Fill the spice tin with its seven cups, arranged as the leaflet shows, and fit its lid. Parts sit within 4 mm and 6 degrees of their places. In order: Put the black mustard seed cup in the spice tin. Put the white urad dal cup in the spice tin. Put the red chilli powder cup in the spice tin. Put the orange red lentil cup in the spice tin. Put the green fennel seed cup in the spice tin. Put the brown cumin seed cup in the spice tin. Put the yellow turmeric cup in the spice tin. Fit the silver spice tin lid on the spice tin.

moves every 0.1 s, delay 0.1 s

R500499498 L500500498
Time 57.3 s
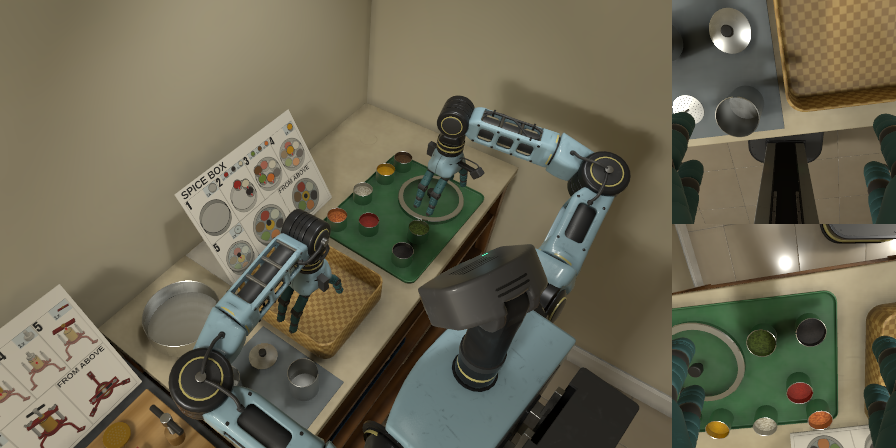C549 R558726469500600500429500430112t519434631i519566631m481566631r481434631e624682431 L481734398500600500571500570112t519566631i519434631m481434631r481566631e444689331

R499499495
R498500489
R495500478 L500499499
R492501467
R490501457
R488502451
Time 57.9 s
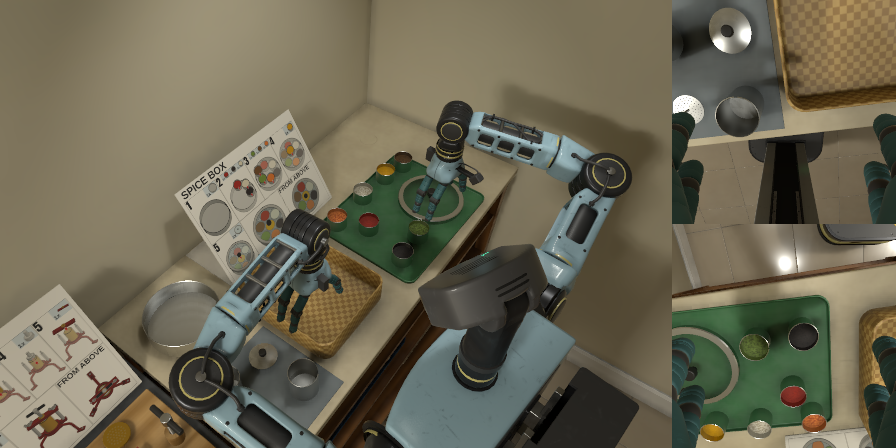C549 R556726463500600500429500430112t519434631i519566631m481566631r481434631e625683431 L481734398500600500571500570112t519566631i519434631m481434631r481566631e444689332

R488502449
R488502451
R490502458
R492501468
R495500479
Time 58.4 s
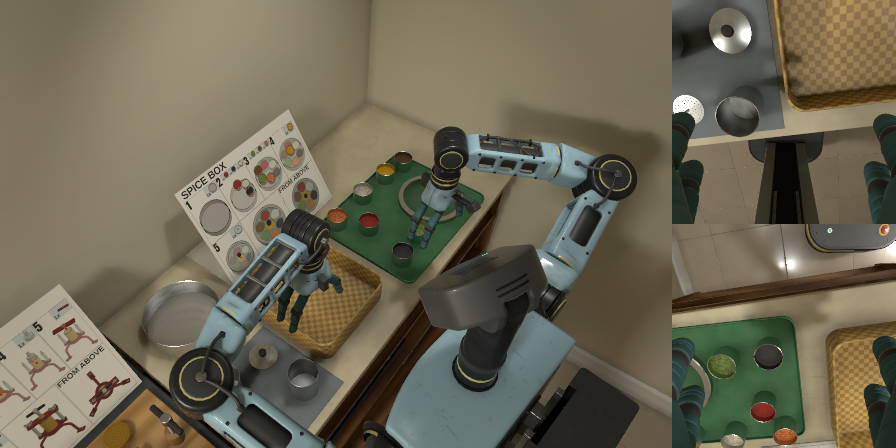C549 R551727443500600501429501430112t519434631i519566631m481566631r481434631e626682429 L481734398500600500571500570112t519566631i519434631m481434631r481566631e444689332

hold
hold
hold
hold
hold
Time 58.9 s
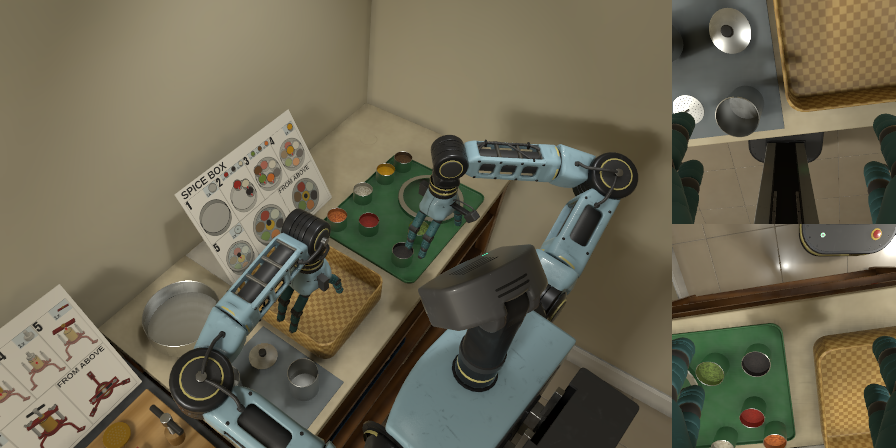C549 R550728439500600500429500430112t519434631i519566631m481566631r481434631e625680429 L481734398500600500571500570112t519566631i519434631m481434631r481566631e444689332

hold
R500499497
hold
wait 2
B500499499
B500492490
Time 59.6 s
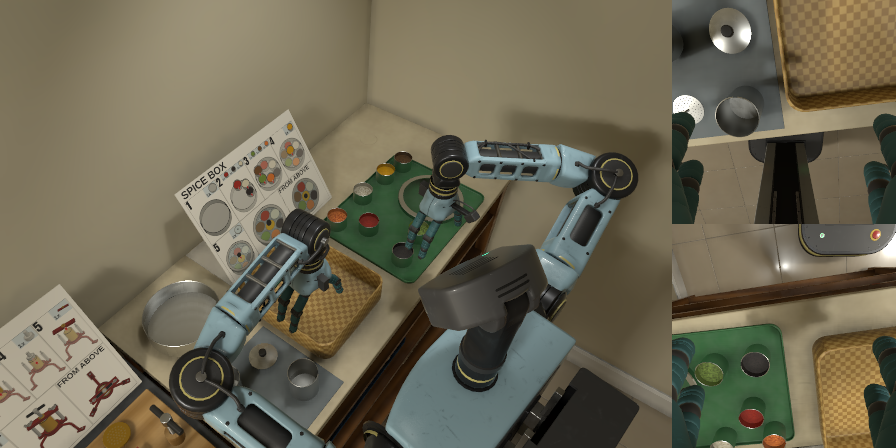C549 R550727438500600500429500430112t519434631i519566631m481566631r481434631e625680429 L481734398500600500571500570112t519566631i519434631m481434631r481566631e444689332

B501480475
B501467459
B500455445
R506501503 B499447435
B499443429
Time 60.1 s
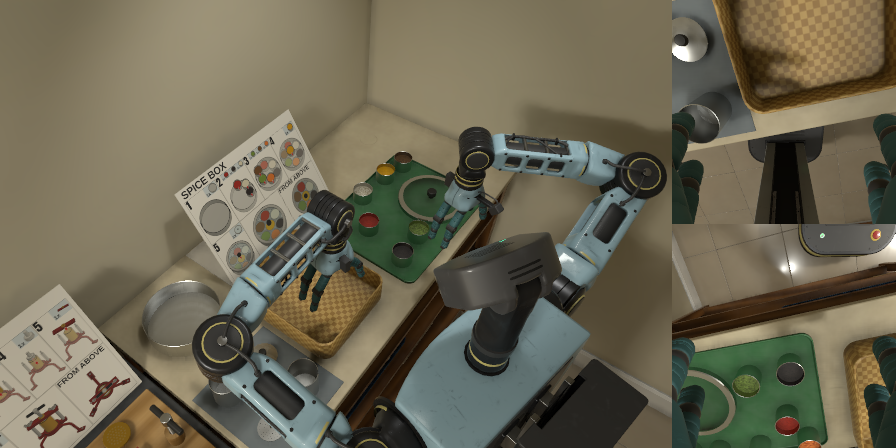C549 R569727446501600500422500438112t519434631i519566631m481566631r481434631e644681430 L496734413500600500578500562112t519566631i519434631m481434631r481566631e453689352

B499443428
B499446432
B500453441
B500463454
B500475469
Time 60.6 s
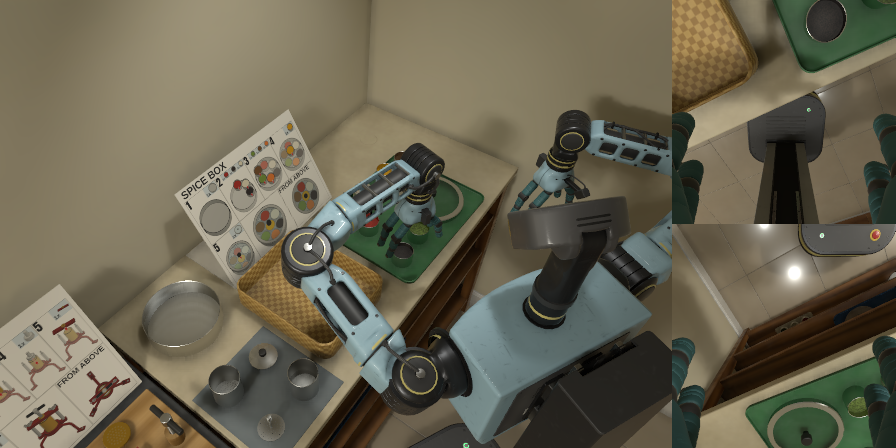C549 R620728458500600500409499458112t519434631i519566631m481566631r481434631e687681423 L541734443500600500591501542112t519566631i519434631m481434631r481566631e483689393

B501488485
B504495488
B511493478
B518487460
B524481444
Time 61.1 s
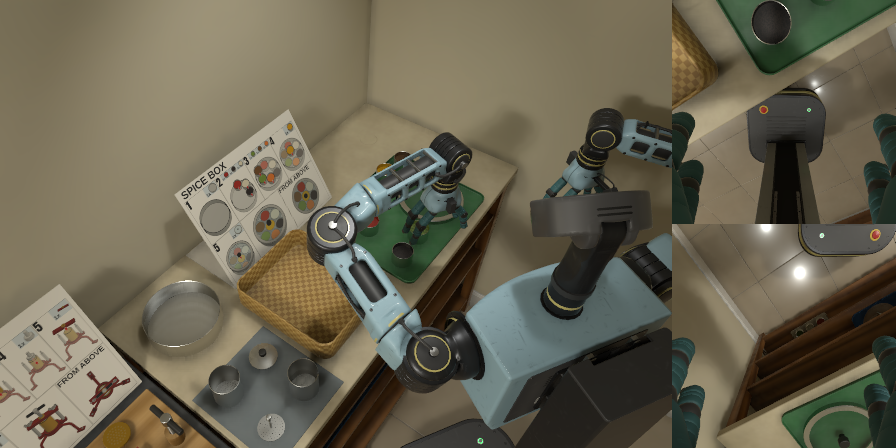C549 R633727458500600500406501466112t519434631i519566631m481566631r481434631e699680419 L553734450500600500594500534112t519566631i519434631m481434631r481566631e493689406

B528477433
B531475428
B530475429
B528477434
B524481444
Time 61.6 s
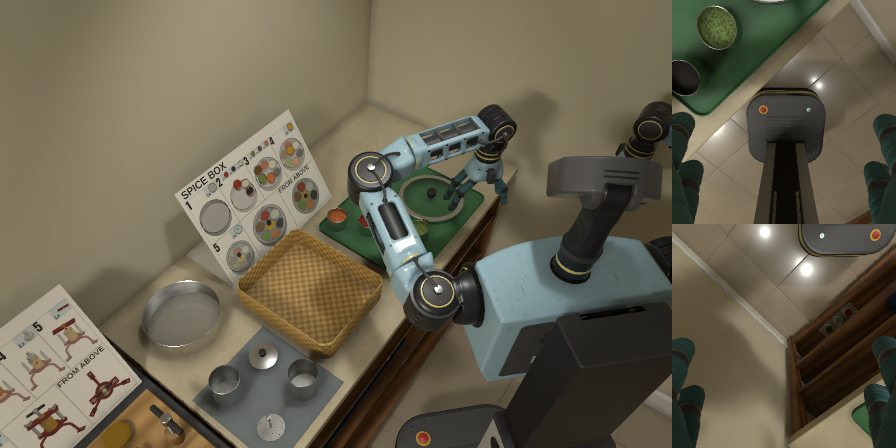C549 R663728464500600500401500488112t519434631i519566631m481566631r481434631e717681410 L584734474500600500599500512112t519566631i519434631m481434631r481566631e514689444

B518486458
B510492475
hold
hold
hold
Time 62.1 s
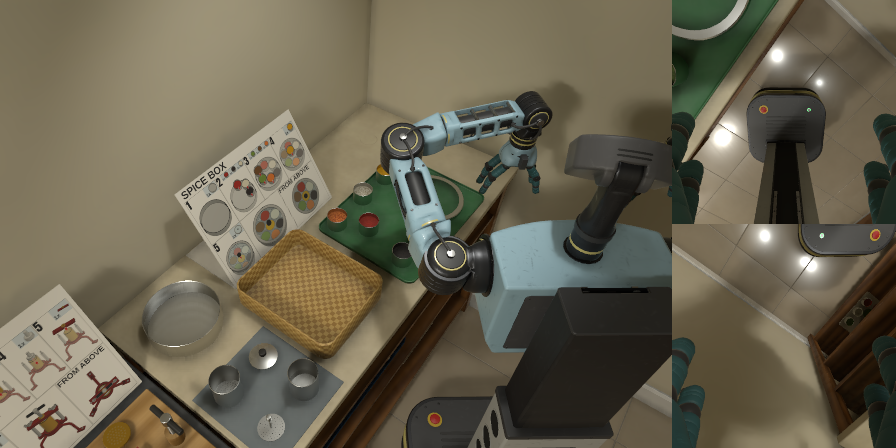C549 R680728463500600500400500501112t519434631i519566631m481566631r481434631e727680403 L603734483499600500600501499112t519566631i519434631m481434631r481566631e529689462

hold
hold
hold
hold
hold
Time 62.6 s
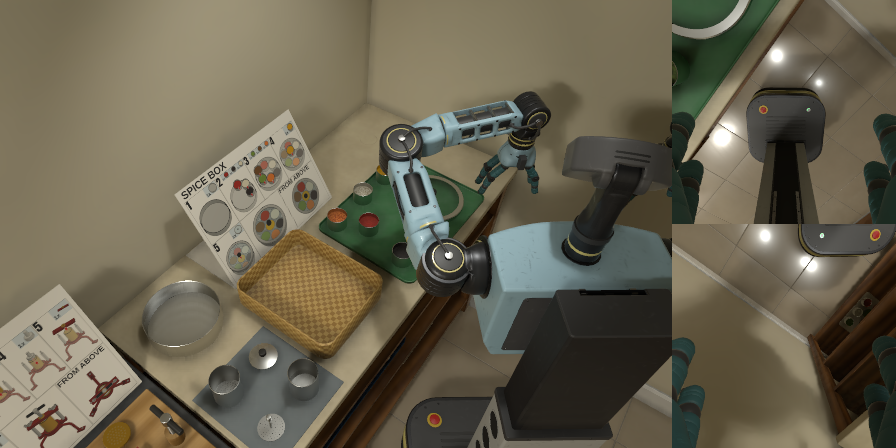C549 R680727463500600500400500501112t519434631i519566631m481566631r481434631e727680403 L603734483500600500600500499112t519566631i519434631m481434631r481566631e529689462

hold
hold
hold
L491503499501501499500t500489500i500511500m500511500r500489500
L480507498503502499500t500488500i500512500m500512500r500488500
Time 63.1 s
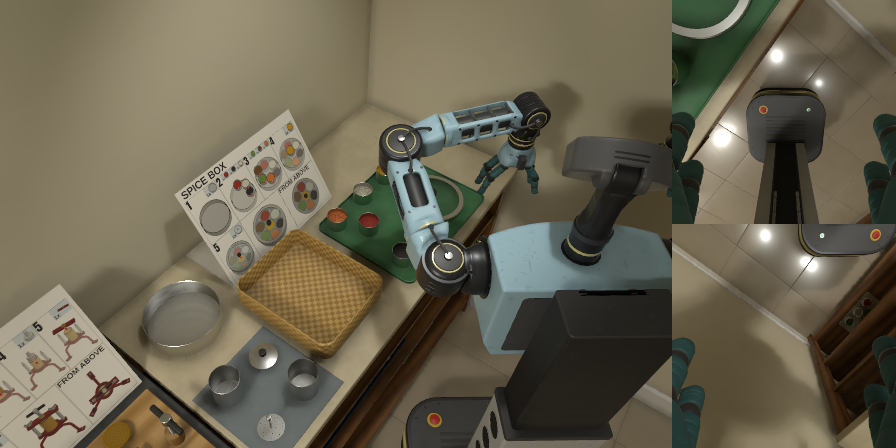C549 R680727463500600500400500501112t519434631i519566631m481566631r481434631e727680403 L602734483500600500600500499112t519566631i519434631m481434631r481566631e529689462

L463514498506505497500t500489500i500511500m500511500r500489500
L450519498509507496500t500489500i500511500m500511500r500489500
L440523497511510494500t500489500i500511500m500511500r500489500
L436525497513511494500t500489500i500511500m500511500r500489500
L434526496514512493500t500489500i500510500m500510500r500489500
